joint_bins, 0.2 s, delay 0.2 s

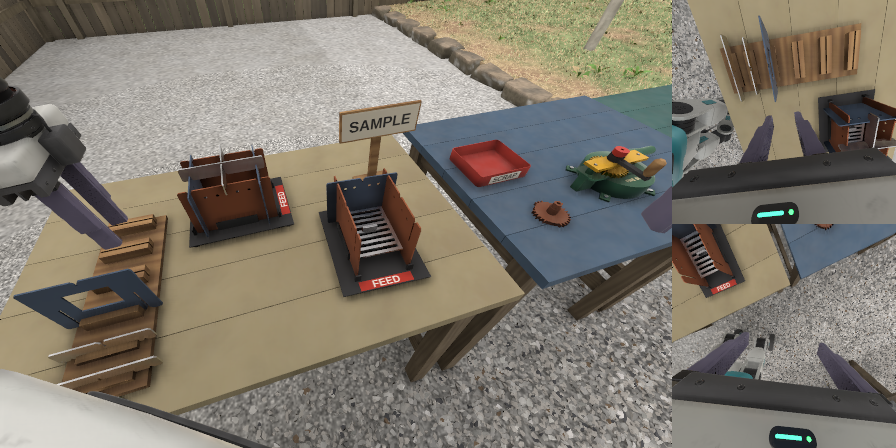R joints -22 134 41 104 -49 90 -142, 393 -286 1170, 0 0 -100, 0 -100 0, 128. L joints 105 93 -90 118 -82 99 -32, 337 428 1023, 5 -6 -100, 85 53 0, 40. Torso joints 386. Head 15 48. Camera 146 20 1354, 65 17 -74, 26 -97 0

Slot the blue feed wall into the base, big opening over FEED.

128 128 128 128 128 128 128 255 133 148 118 130 117 129 108 79 128 128 128
